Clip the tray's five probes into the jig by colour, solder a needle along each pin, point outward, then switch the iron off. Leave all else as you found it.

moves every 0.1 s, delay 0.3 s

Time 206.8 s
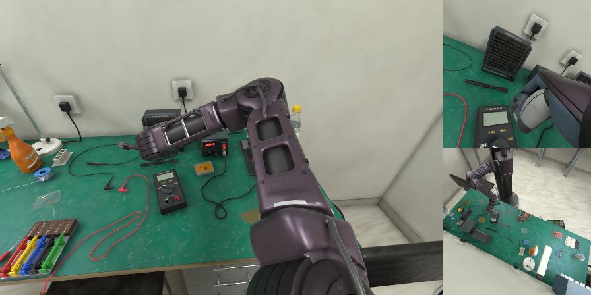C536 R447601377476595519515484598000t518537568i514540605m505536562r491534556l481532550e517538342 E446536

R451499475506473496500e472504496
R450499475505473496500e471501494
R450499475505473495500e469499492
R451500475506474495500e467500490
R451502475506475496500e466501488
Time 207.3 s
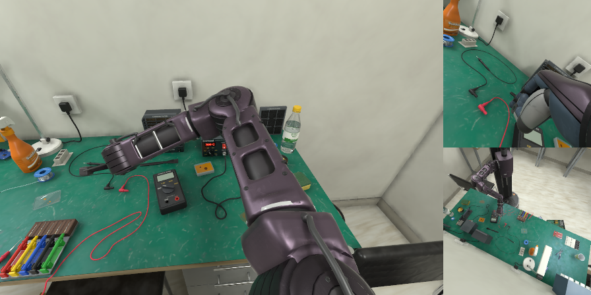C536 R421601365477596517467476591000t518537568i514540605m505536562r491534556l481532550e503541341 E446536

R453506476504479497500e464505486
R455511478503483497500e463507483
R457518479503487498500
R459525480502491499500
R463530481501495500500
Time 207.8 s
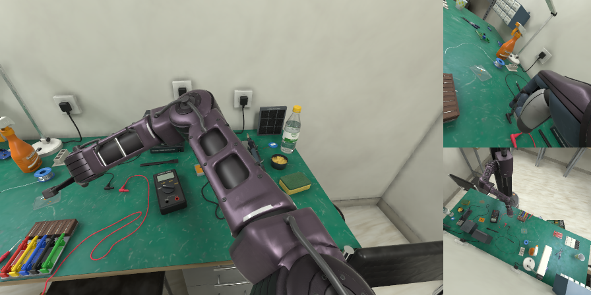C536 R394603351478596515427474563000t518537568i514540605m505536562r491534556l481532550e482543334 E446536

R466532483501498500500
R472529486
R479522490
R488512494
hold
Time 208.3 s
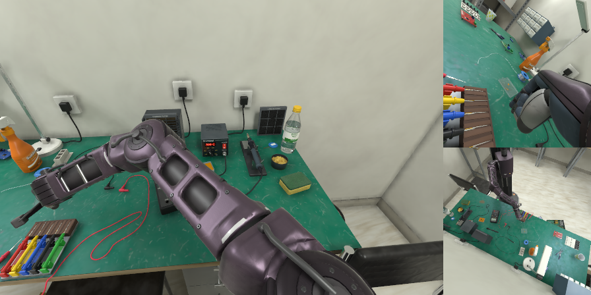C536 R375617341479597515419474553000t518537568i514540605m505536562r491534556l481532550e464556322 E446536

R500501499
hold
hold
R500499499
hold
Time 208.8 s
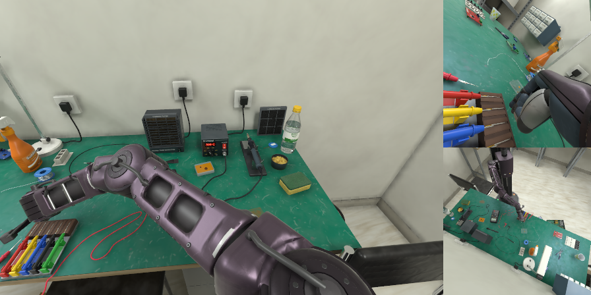C536 R370622339478596515419474553000t518537568i514540605m505536562r491534556l481532550e461560318 E446536

R499500500e500506500
R497503503499500501500e501512499
R497506504
R498507502
R500506500
hold
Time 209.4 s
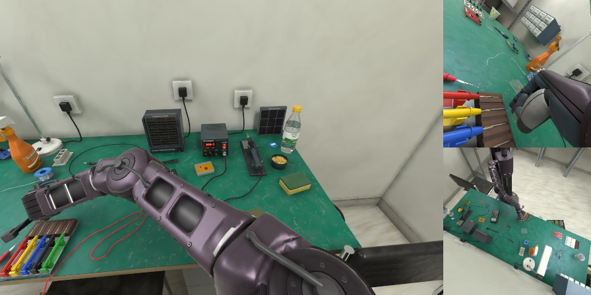C536 R369624341478596514420473553000t518537568i514540605m505536562r491534556l481532550e461563318 E446536

R500500499
R500499498
R500499496
R501499496
R501499497
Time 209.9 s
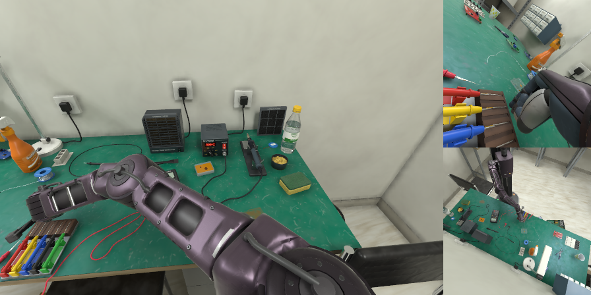C536 R369625341477596514420473553000t518537568i514540605m505536562r491534556l481532550e461565317 E446536

R501499497
R500499496
R500499496
R500499496
R501499497
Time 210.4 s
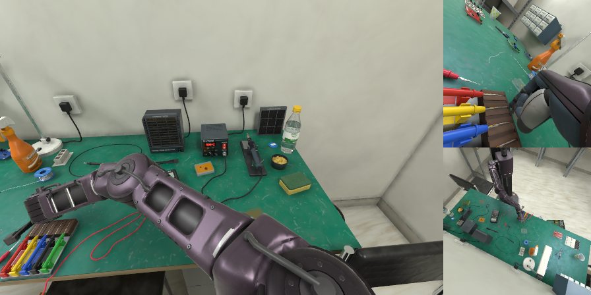C536 R369625340477596514420473553000t518537568i514540605m505536562r491534556l481532550e461564317 E446536

R501499497
R501497497
R500495498
R500493499
R500493500
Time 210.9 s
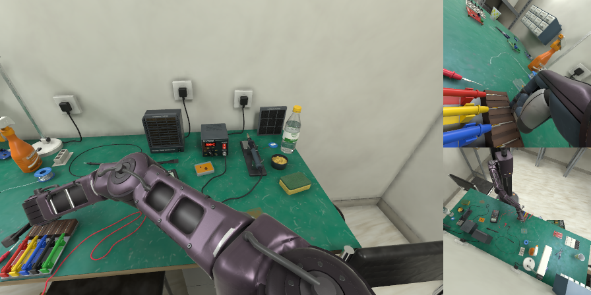C536 R369625338477596514420473553000t518537568i514540605m505536562r491534556l481532550e461564318 E446536

R500494500
R500496500
hold
hold
hold
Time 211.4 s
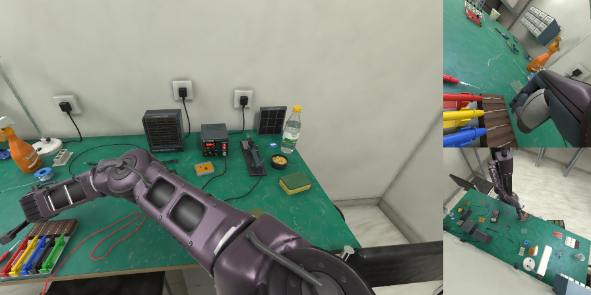C536 R369622339477596514420473553000t518537568i514540605m505536562r491534556l481532550e461562318 E446536

R500503502
R500506505501499500500
R500508505
R500507502
R501504500
hold
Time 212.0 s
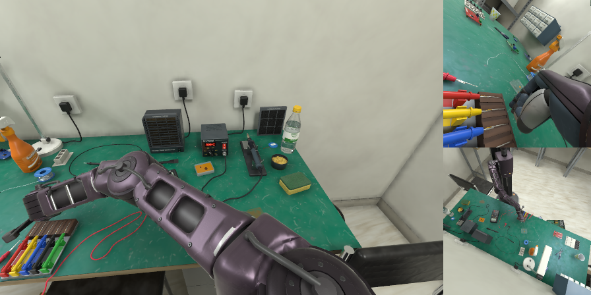C536 R369624341477596514419473553000t518537568i514540605m505536562r491534556l481532550e461563318 E446536

R501500498
R500500497
R500499496
R500499496
R501499497
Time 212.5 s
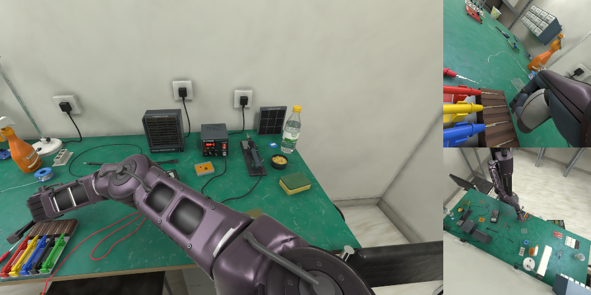C536 R369626341477596515419473552000t518537568i514540605m505536562r491534556l481532550e461565318 E446536

R501499497
R501499496
R500499496
R500499496
R500499496
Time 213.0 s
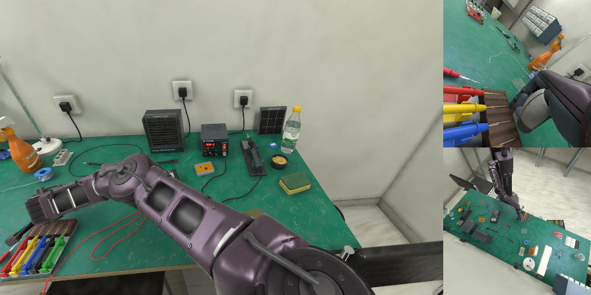C536 R369626340477596515419473553000t518537568i514540605m505536562r491534556l481532550e461565318 E446536

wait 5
R501500499
hold
hold
hold
R501492500
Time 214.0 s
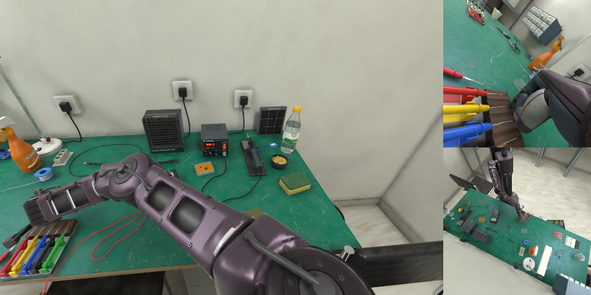C536 R370626339477596515419473552000t518537568i514540605m505536562r491534556l481532550e461565318 E446536

R503484500
R507474503
R511469505
R511470506
R509476504500500499500
R505487501
